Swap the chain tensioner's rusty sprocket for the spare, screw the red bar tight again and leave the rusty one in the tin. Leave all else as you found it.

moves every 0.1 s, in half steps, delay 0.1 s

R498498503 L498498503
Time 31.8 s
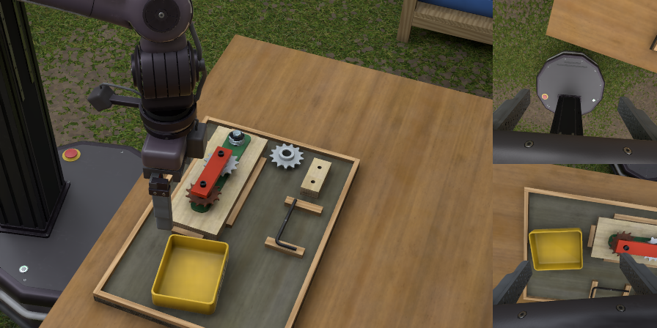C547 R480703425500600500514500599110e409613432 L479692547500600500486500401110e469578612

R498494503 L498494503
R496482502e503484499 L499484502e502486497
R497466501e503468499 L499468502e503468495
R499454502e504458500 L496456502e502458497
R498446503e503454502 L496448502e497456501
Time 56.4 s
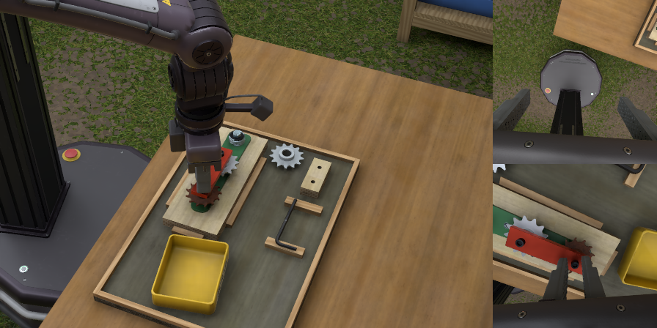C547 R488724448500600500503500400016e427617428 L479665547500600500486500401110e469551612

R497500501500614500500
R497498501500614500500
R497498501500614500500
R499498502500612500500e504500500
R498498503500612500500
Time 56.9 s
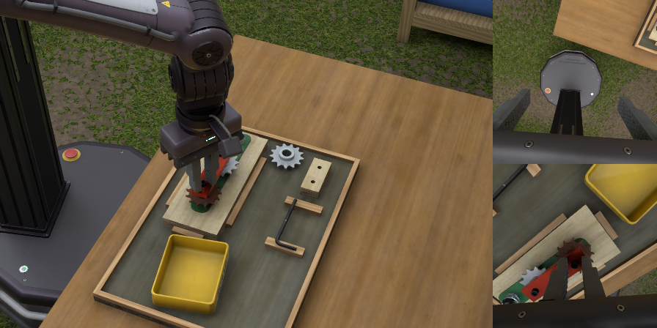C547 R488724448500600500412500452016e426619428 L479665547500600500486500401110e469551612

R501496503498614499500
R498498503500614500500
R498498503500614500500
R497498501500614500500
R499498502500612500500e504500500
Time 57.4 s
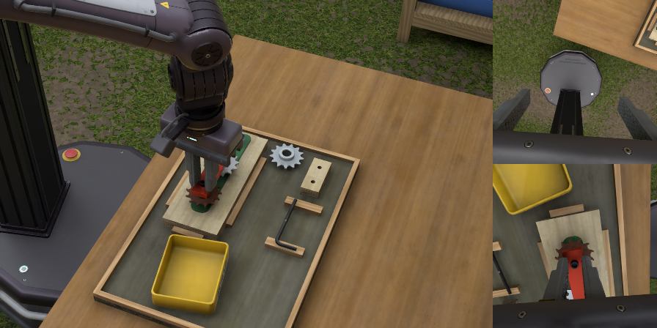C547 R488724448500600500417500555016e426620428 L479665547500600500486500401110e469551612

R499498502500612500500
R498498503500614500500
R496498502500614500500
R499498502500614500500
R499498502500614500500e504502500
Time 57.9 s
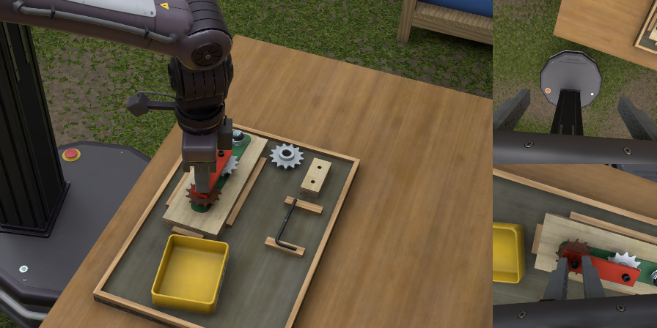C547 R488724448500600500510500599016e425621428 L479665547500600500486500401110e469551612

R499498502500586500484
R498498503500540500500
R498498503500510500500
hold
hold
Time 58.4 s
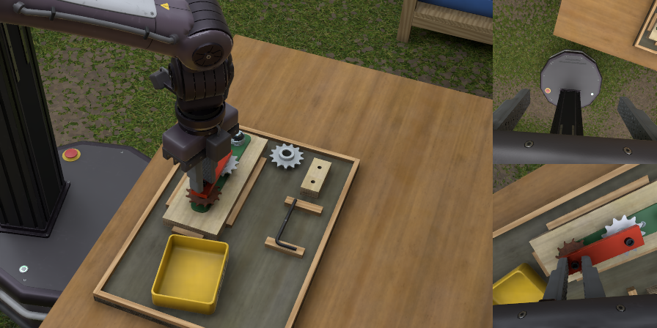C547 R488724448500600500566500575016e425621428 L479665547500600500486500401110e469552612

hold
R499498502500474500500
R499498502500428500500
R499498502500396500500
R499498502500388500500e509492501
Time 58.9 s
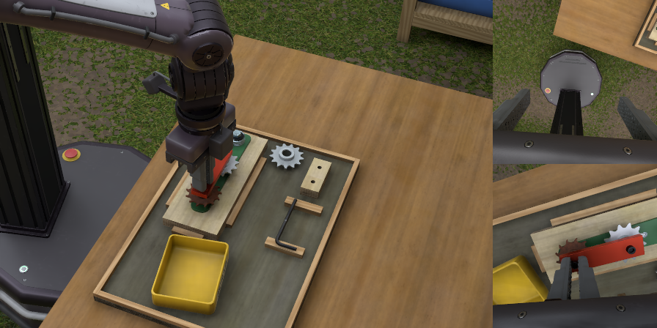C547 R488724448500600500545500589008e426621428 L479665547500600500486500401110e469552612

R499498502500386500500
R499498502500386500500
R499498502500388500500
R499498502500388500500
R499498502500386500500
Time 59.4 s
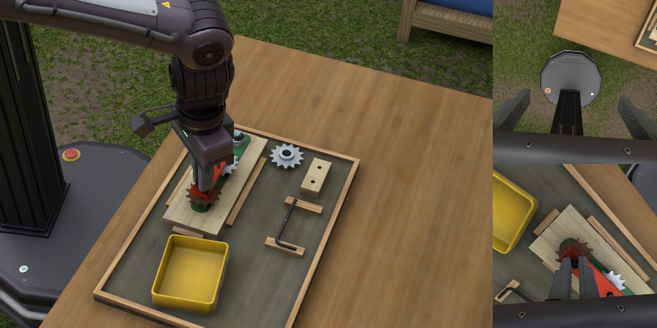C547 R488724448500600500442500582008e426620428 L479665547500600500486500401110e469551612

R498498503501386498500
R498498503501386498500e503492499
R498498503500386500500
R498498503500386500500
R498498503500386500500
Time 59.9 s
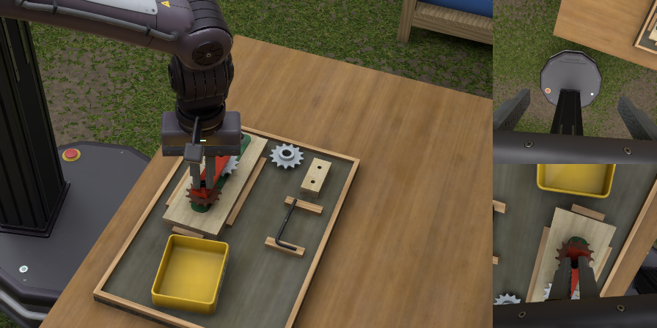C547 R488724448500600500401500486008e427619428 L479665547500600500486500401110e469552612

R498498503500388500500
R498498503500388500500e509492501
R498498503500386500500
R498498503500386500500
R496498502500386500500
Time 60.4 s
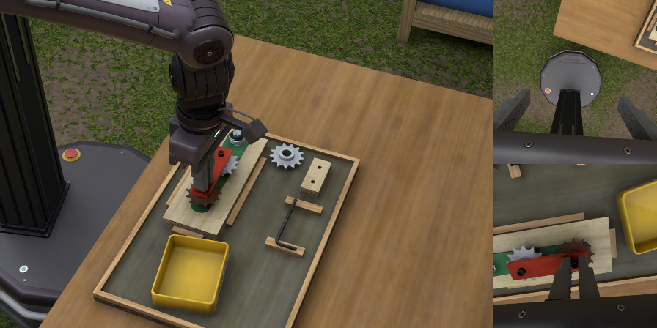C547 R489723448500600500467500406008e427617428 L479665547500600500486500401110e469551612

R496498502500388500500
R496498502500388500500e507490500
R496498502500386500500
R499498502500386500500
R499498502500386500500
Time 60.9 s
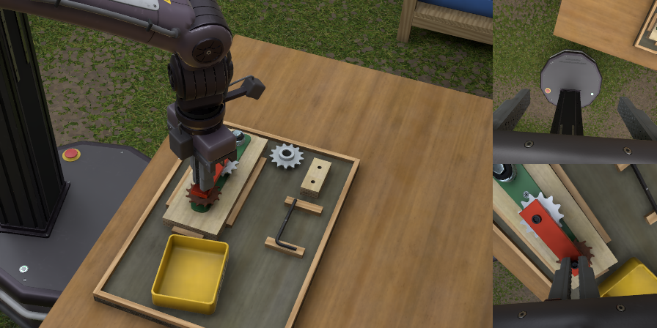C547 R489723448500600500568500427008e428616428 L479665547500600500486500401110e469551612

R499498502500412500500
R497498501500458500500
hold
hold
hold
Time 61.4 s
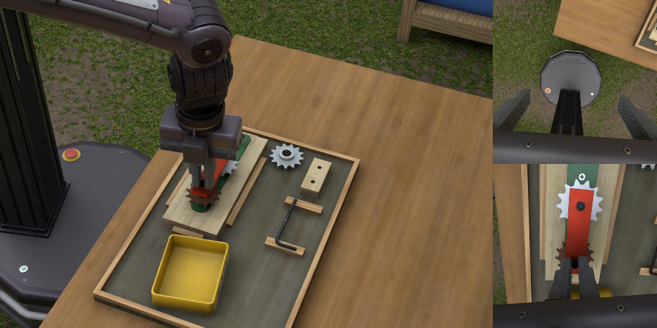C547 R488723448500600500598500481008e428616428 L479665547500600500486500401110e469551612

hold
R499498502499500502510
R499498502499500502508
hold
hold
hold
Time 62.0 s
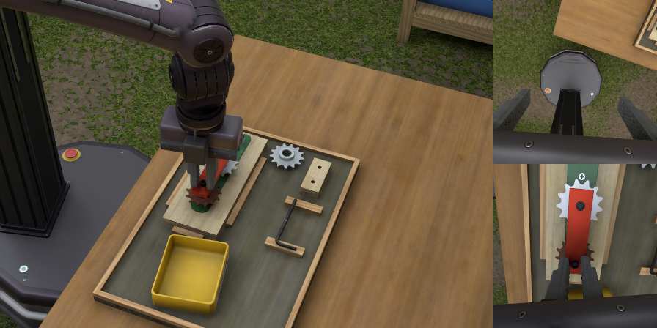C547 R488723448500600500598500480016e428616428 L479665547500600500486500401110e469551612

hold
R498498503498526499500
R498498503498572499500
R497498501500604500500e503500499
R499498502501612498500
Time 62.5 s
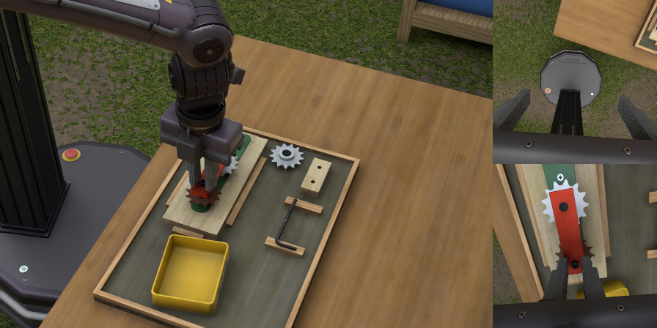C547 R488723448500600500585500447016e428616428 L479665547500600500486500401110e469551612

R499498502501612498500
R496498502500614500500
R499498502500614500500
R499498502500614500500
R498498503500614500500e504502500
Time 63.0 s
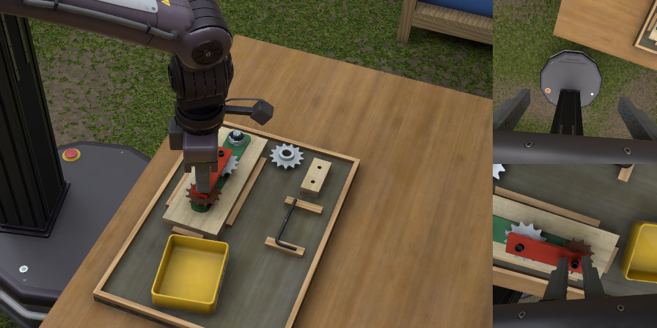C547 R488724448500600500492500400016e427618428 L479665547500600500486500401110e469551612

R498498503500614500500
R499498502500614500500
R497498501499614502500
R499498502500614500500
R499498502498612499500e504500500
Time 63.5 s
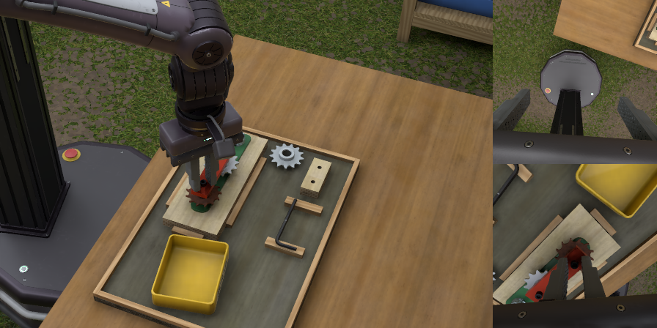C547 R488723448500600500408500461016e426619428 L479665547500600500486500401110e469551612

R499498502500612500500
R500496504500614500500
R496498502500614500500
R497498501500614500500
R497498501500614500500
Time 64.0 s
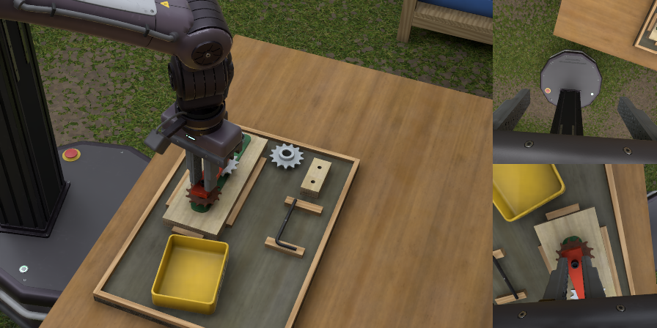C547 R488723448500600500423500564016e426620428 L479665547500600500486500401110e469551612

R498498503500612500500e504500500
R498498503500612500500
R501498503500614500500
R499500502500614500500
R499498502500614500500
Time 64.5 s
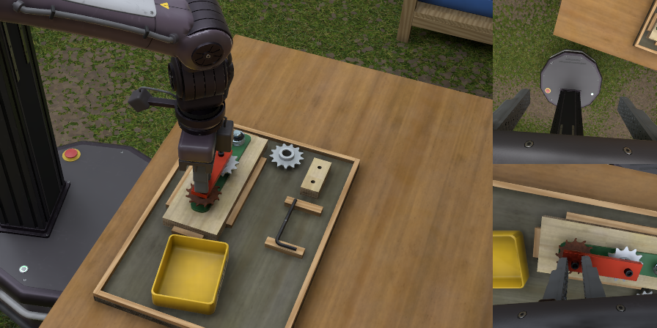C547 R488724448500600500521500598016e426621428 L479665547500600500486500401110e469551612

R499496502500588500484
R498498503500540500500
hold
hold
hold
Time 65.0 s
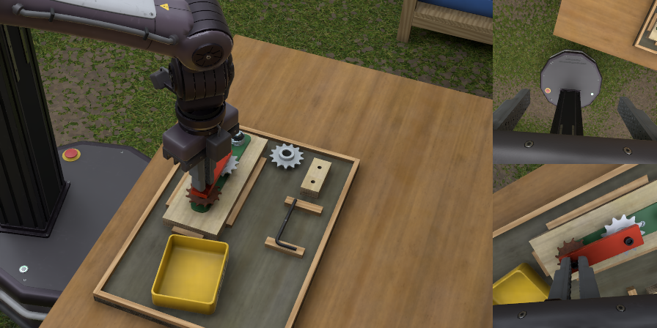C547 R488724448500600500566500575008e425622428 L479665547500600500486500401110e469551612

hold
R499498502500474500500e507490500
R499498502500428500500
R499498502500398500500
R499496502500388500500
R499496502498386499500
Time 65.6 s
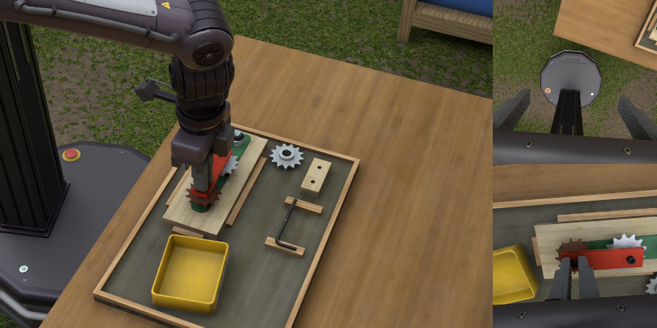C547 R488724448500600500525500597008e426620428 L479665547500600500486500401110e469551612

R499496502498386499500
R499496502500388500500
R499496502500386500500
R499496502500386500500e509492501
R499496502500388500500
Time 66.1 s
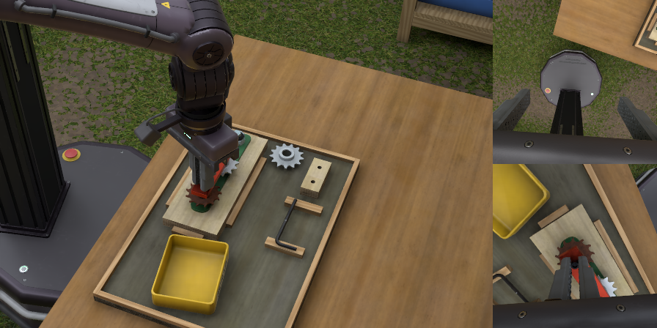C547 R488723448500600500425500566008e426620428 L479665547500600500486500401110e469551612

R499496502500388500500
R498496503500386500500
R498496503500386500500
R498496503500388500500e503492499
R498496503500386500500
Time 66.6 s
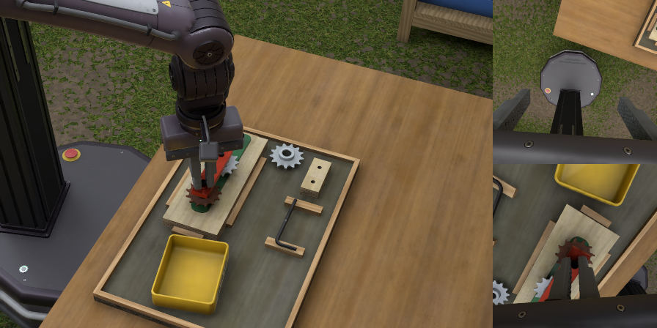C547 R488723448500600500406500465008e427619428 L479665547500600500486500401110e469551612

R498496503500386500500
R498496503500386500500
R498496503500386500500e507490500
R498496503500386500500
R498496503500388500500
